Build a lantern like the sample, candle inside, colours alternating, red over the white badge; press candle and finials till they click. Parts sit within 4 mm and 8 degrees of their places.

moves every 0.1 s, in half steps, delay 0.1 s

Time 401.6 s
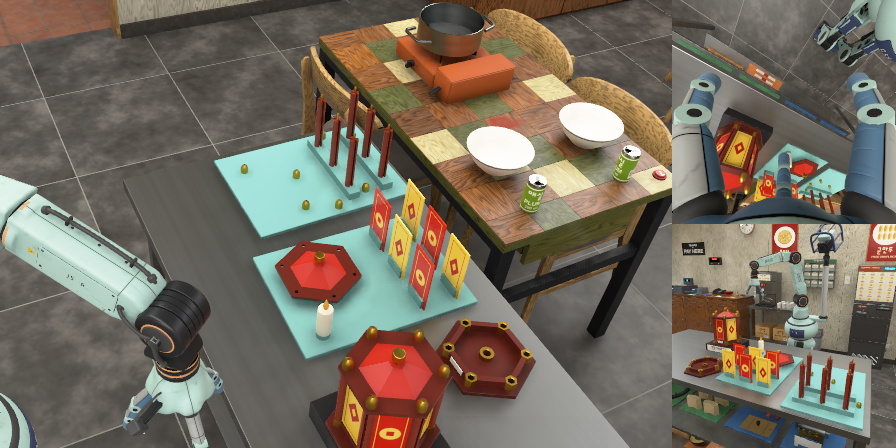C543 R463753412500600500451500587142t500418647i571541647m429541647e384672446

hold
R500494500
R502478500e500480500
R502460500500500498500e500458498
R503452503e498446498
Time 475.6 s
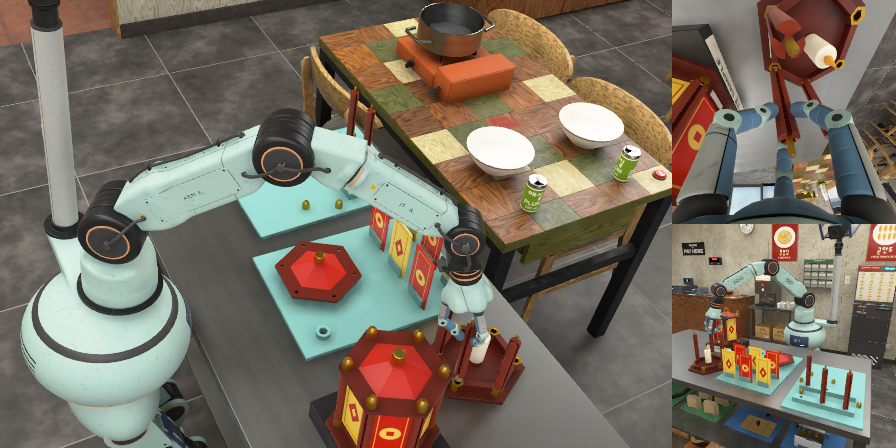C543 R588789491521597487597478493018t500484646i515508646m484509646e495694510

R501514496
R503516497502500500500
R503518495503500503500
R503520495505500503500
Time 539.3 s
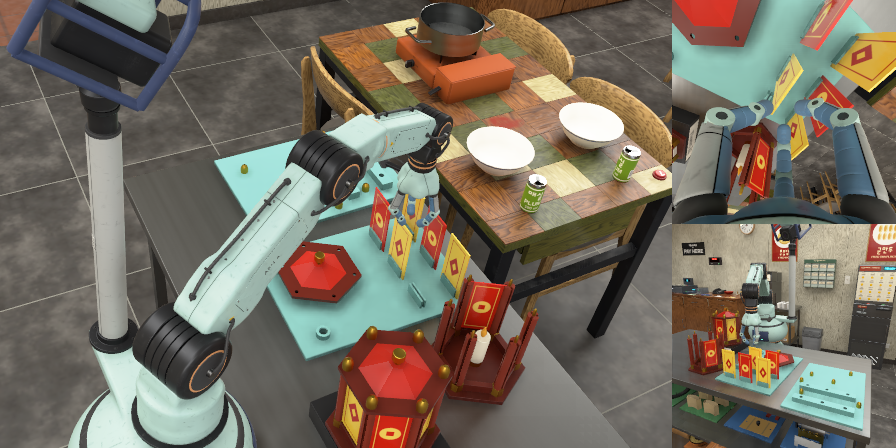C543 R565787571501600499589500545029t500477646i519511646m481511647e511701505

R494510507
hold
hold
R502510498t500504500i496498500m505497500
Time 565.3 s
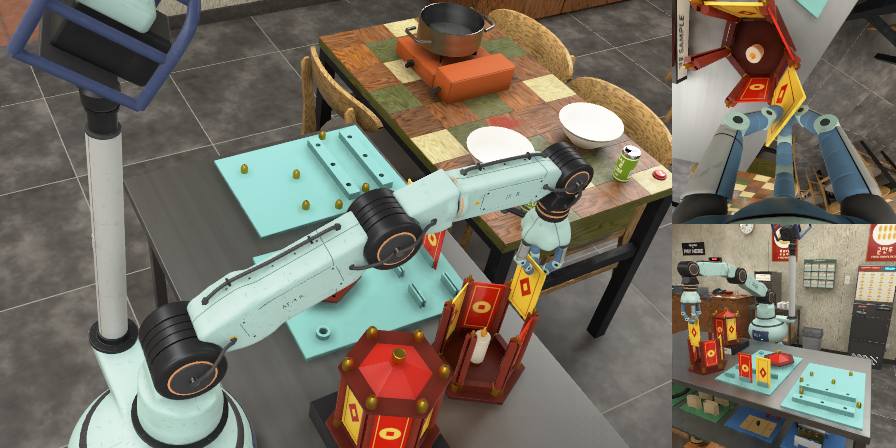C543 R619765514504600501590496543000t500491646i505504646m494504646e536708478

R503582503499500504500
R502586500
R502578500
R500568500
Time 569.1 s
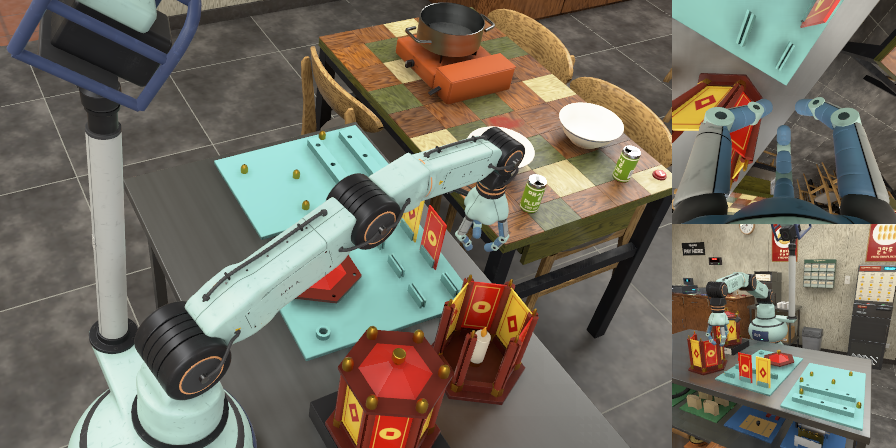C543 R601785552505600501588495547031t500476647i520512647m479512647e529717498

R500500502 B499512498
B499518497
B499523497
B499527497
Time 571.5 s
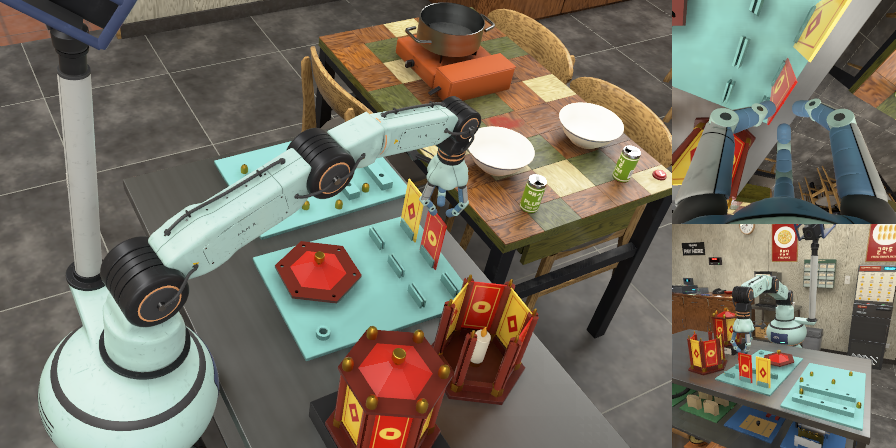C543 R584790582505600501590495543023t500481647i517509647m482510647e510719531

R500542502t500505500i495497500m504498500
R500528500t500505500i495497500m504497500
R500514500t500505500i495497500m505498500
Rt500505500i495497500m505497500
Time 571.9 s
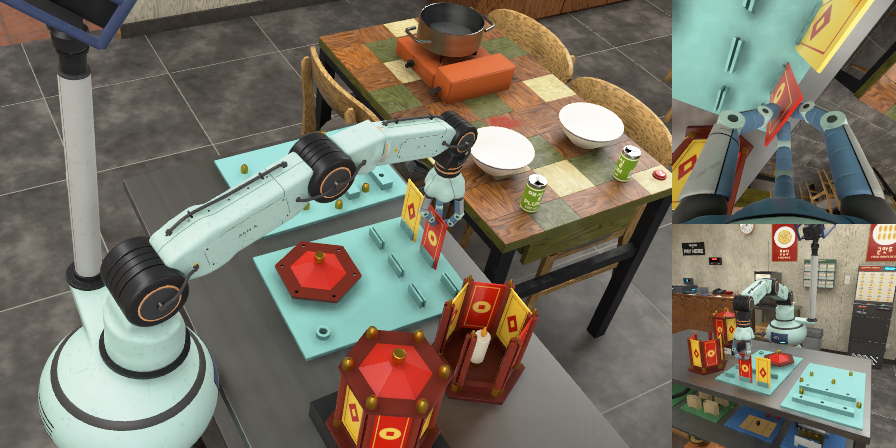C543 R584798582504600501590495543011t500487647i511506647m487508647e511722532

Rt500505500i495497500m505497500
Rt500500499i494496499m505497500
Rt500503499i497497498m502499499
Rt500509496i491494494m508495495
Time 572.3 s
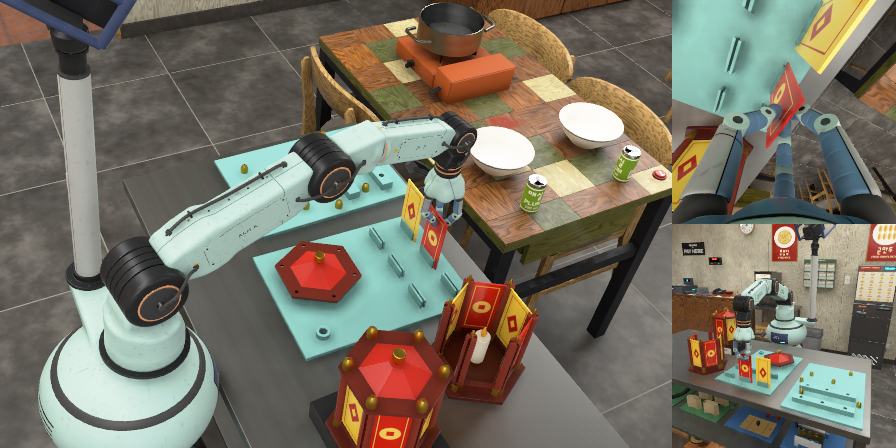C543 R584798582505600501590495543004t500488647i507505648m491505647e511722532

Rt500515493i485490489m514492490
Rt500517490i481488485m517489487
R500496500i482488486
R500480500t500516491
R500458500
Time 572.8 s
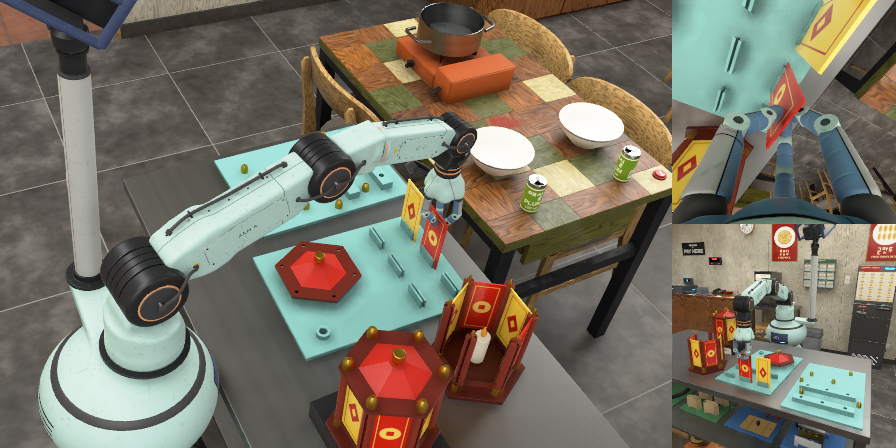C543 R584798582504600501590495543000t500491646i505505646m494505645e511722532

R501434496m516489489
R500414490
R499410469
R497418447
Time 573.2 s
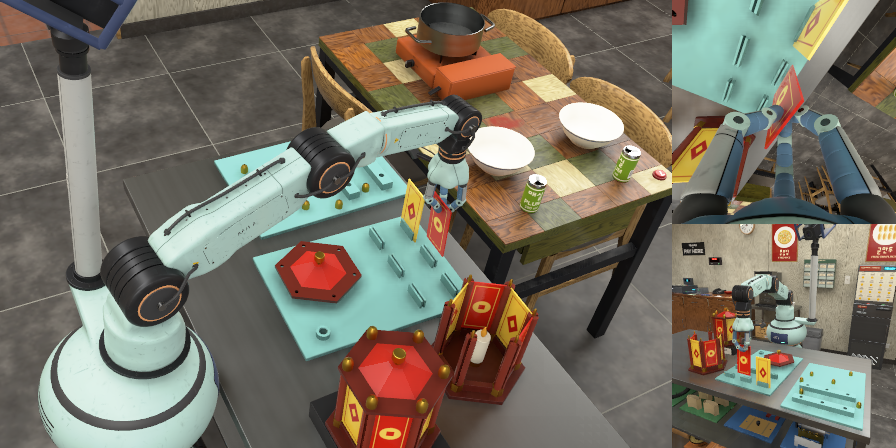C543 R584785581505600501590495543000t500491647i505505646m494505645e510718530

R495432428498500502500
R491440415497500504500
R490444409
R488444410499500504500
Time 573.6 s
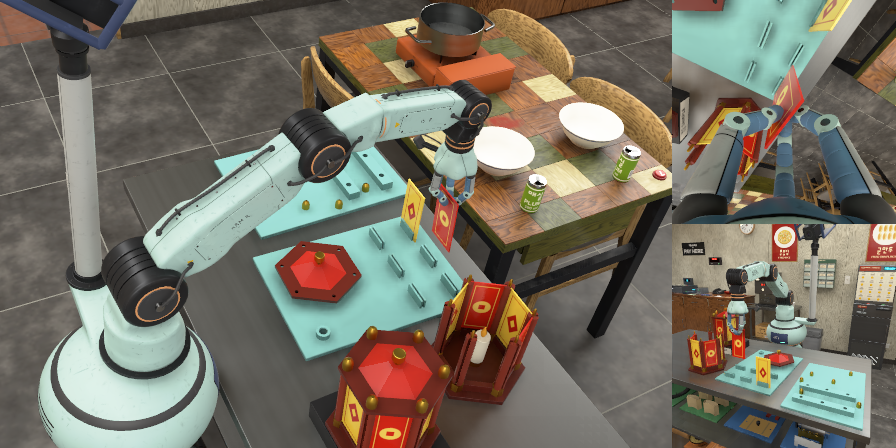C543 R583769566504600501590496543000t500491647i505505646m494505645e506700521

R486444410497500504500
R486444410497500504500
R488444410497500504500
R490444409497500504500
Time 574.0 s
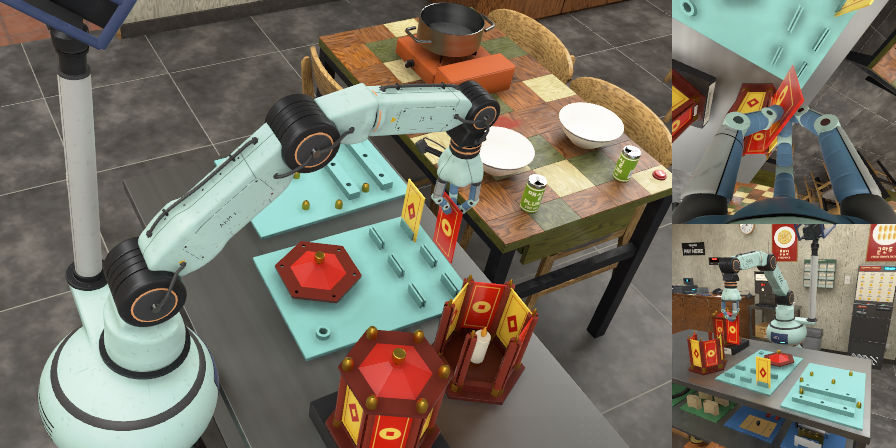C543 R581757546502600500590498543000t500491647i505505646m494505645e500686510

R494446408497502504500
R500452409497502504500
R507466402497500504500
R514482399497500504500i483487487
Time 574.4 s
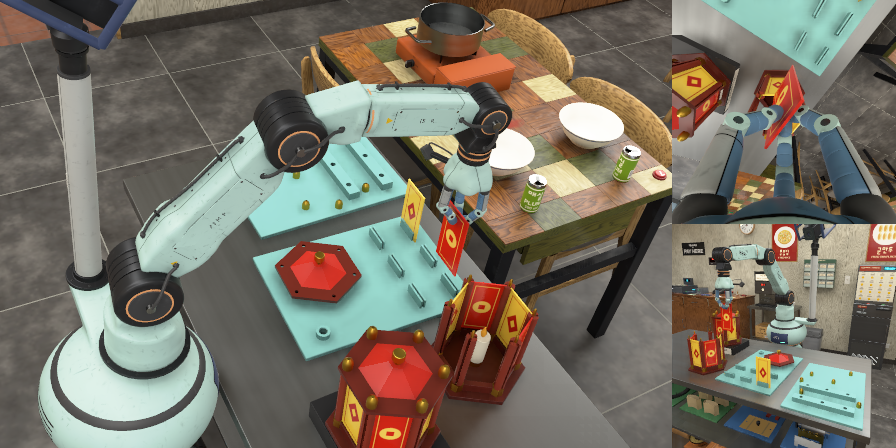C543 R579745526500600499590500543000t500491647i505505646m494505645e496679500

R523496403497500504500
R530506412497500504500
R526518436
R520522459
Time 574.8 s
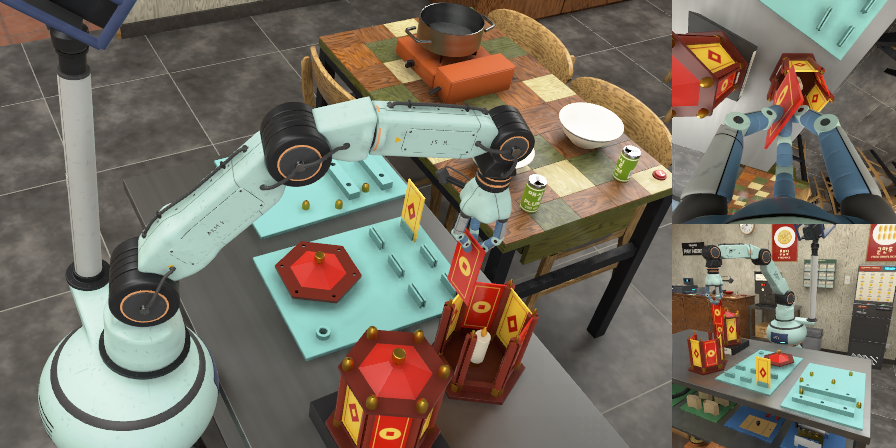C543 R584743505497600498590503543000t500491647i505504646m494505645e499680492

R509514481
hold
hold
hold
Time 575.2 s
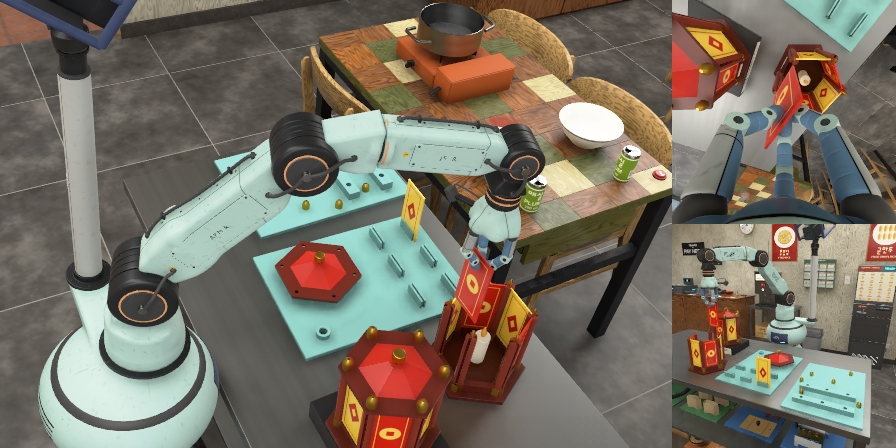C543 R587746499497600498590504543000t500491647i505504646m494505645e502682490

R500508502
R500516502
R500518502
R500518502
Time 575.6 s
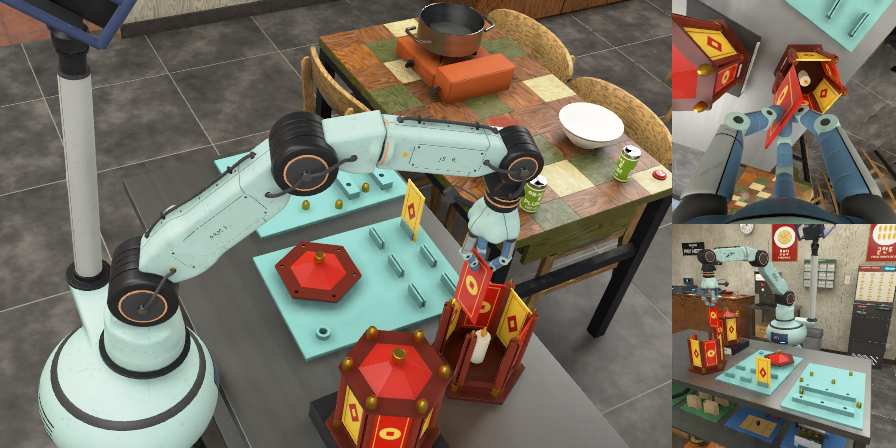C543 R586748499497600498590504543000t500491647i505504646m494505645e502682490

R500520500
R500522500
R500524500
R500524500
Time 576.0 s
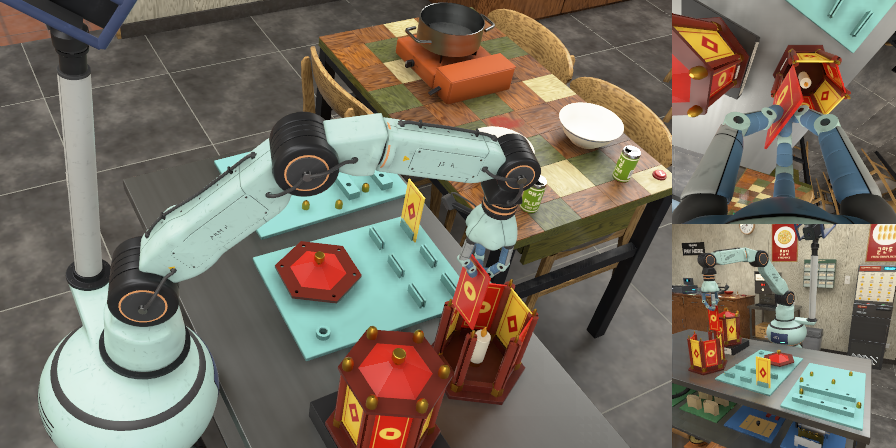C543 R586752499497600498590504543000t500491647i505504646m494505645e502682490

R500526500
R498528500
R500518500
R500506500
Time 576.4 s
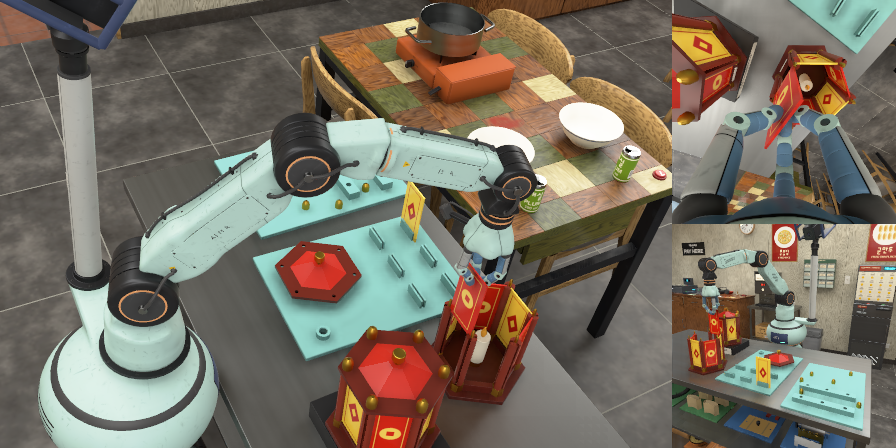C543 R586758499497600498590504543000t500491647i505504646m494505645e502682490

hold
hold
R498518500
R498538498500500498500
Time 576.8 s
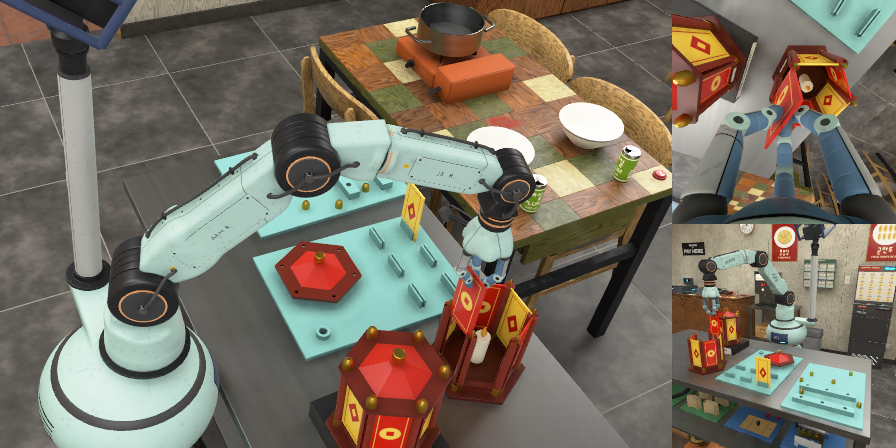C543 R586759499497600498590504543000t500491647i505504646m494505645e503682490

R498558498
R498574500500500498500t500517491i484487488
R500584500
R500586500t500516491i482488487
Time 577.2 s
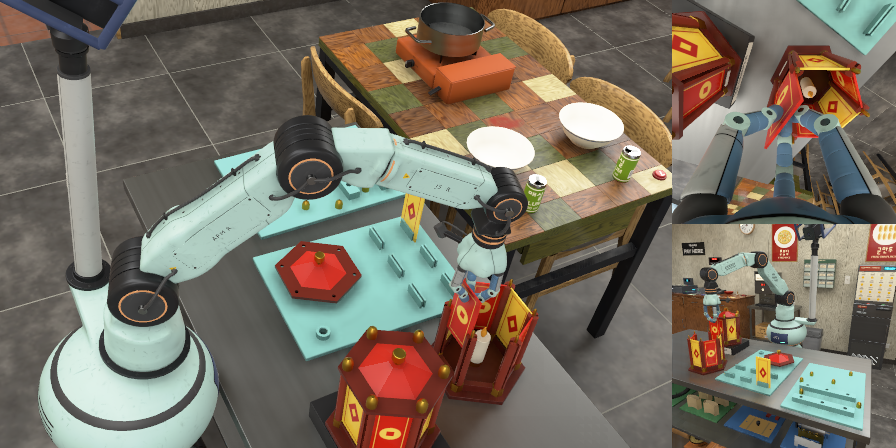C543 R586771499498600498590503543000t500491647i505504646m494505645e504684491

R500578500
R500566500
R500550500
R500536500
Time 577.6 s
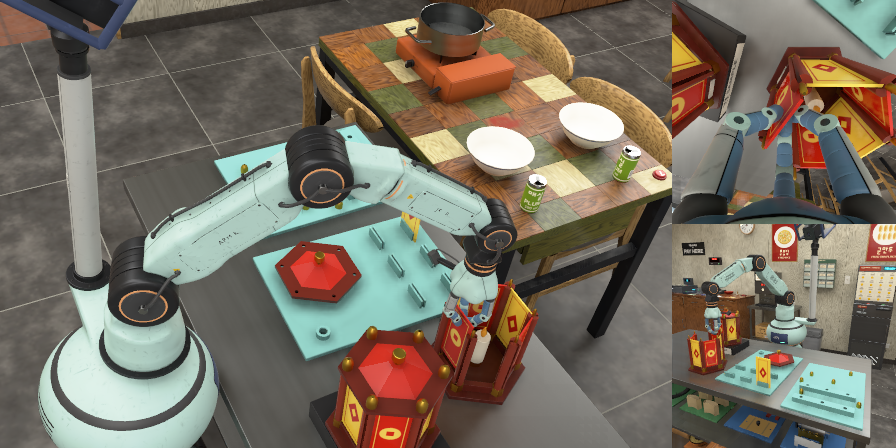C543 R586789499498600498590503543000t500491647i505504646m494505645e509689491

R500520500
hold
hold
R500502500t500508496i491494494m508495495
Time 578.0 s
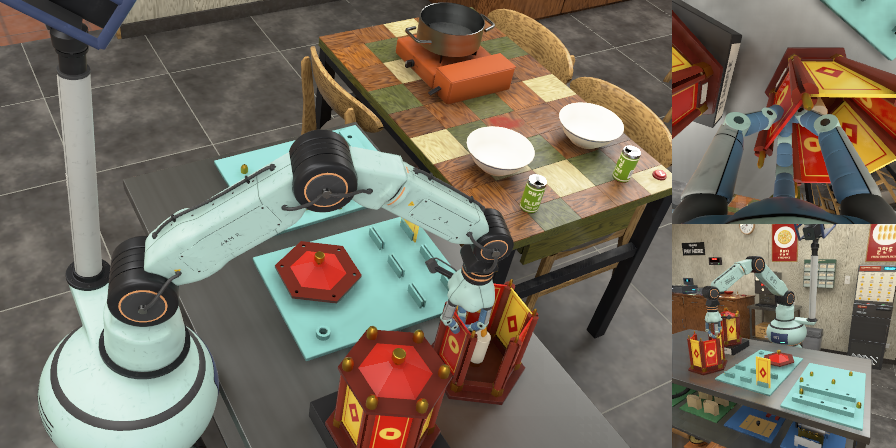C543 R586793499498600498590502543000t500491647i505505646m494505645e510691491

R500500500t500499500i499500500m501500500
Rt500498500i502501500m498501500
Rt500496500i503502500m497502500
Rt500494500i507503500m495502500
Rt500494499i507503500m495502500
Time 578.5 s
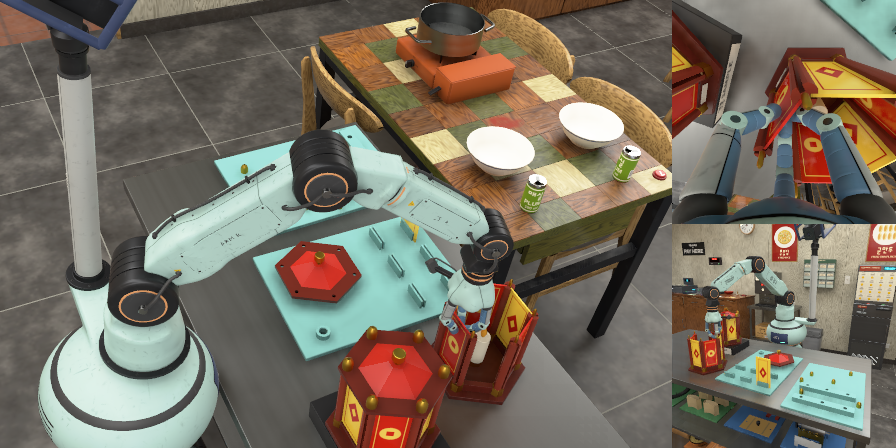C543 R586793499498600498590502543006t500487647i507506647m491506646e510691491

Rt500497500m496501501
Ri503501500m497501501
R500496500t500495500i506503500m493503501
R500482500i506503500
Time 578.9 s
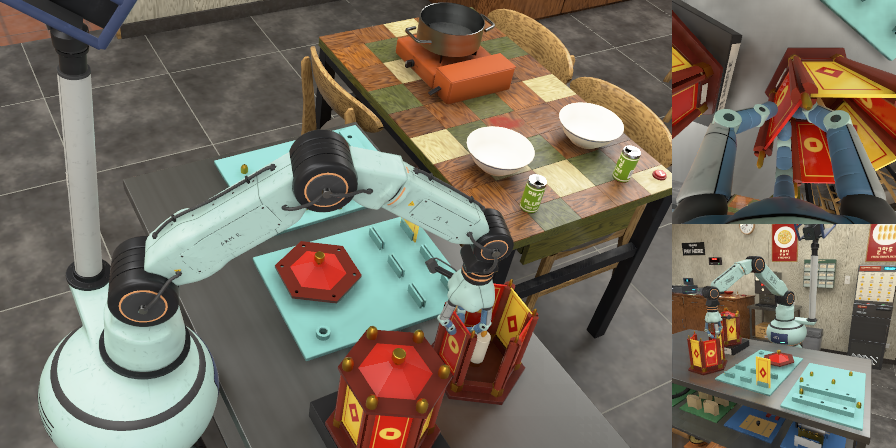C543 R586793499498600498590502543016t500483647i514509647m487508646e510691491

R500462500i505502500m495503500
R500436500
R497418504
R498414514
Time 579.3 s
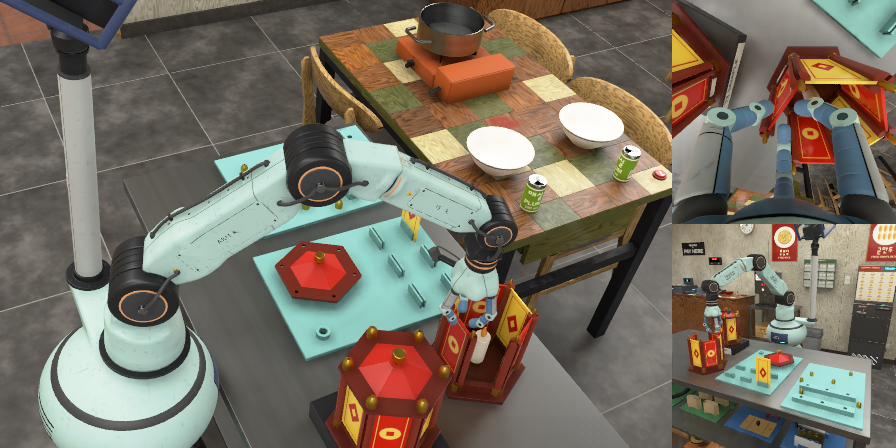C543 R586783499499600498590502543028t500478647i519511647m481511647e507688491

R497426530502500500500
R494456556502500498500
R490484577501500496500
R487504593501500496500
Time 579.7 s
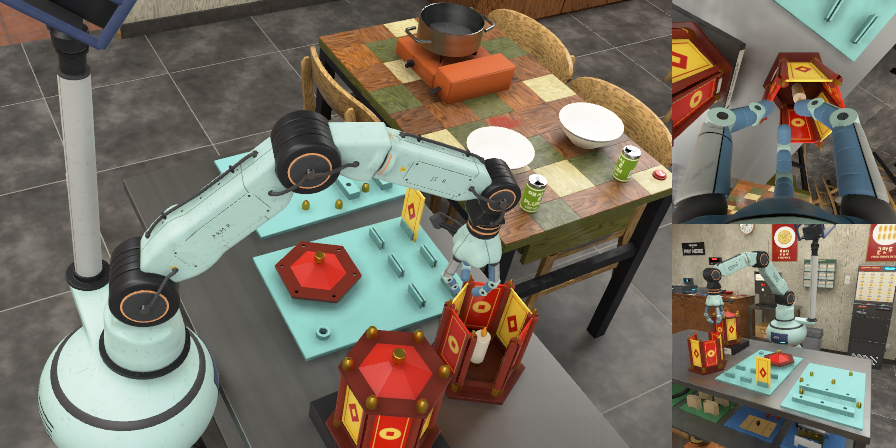C543 R585769508500600499590500543028t500478647i519511647m481511647e503683493

R488514600503500496500
R488520600503500496500
R488520601503500496500
R488518600503500496500
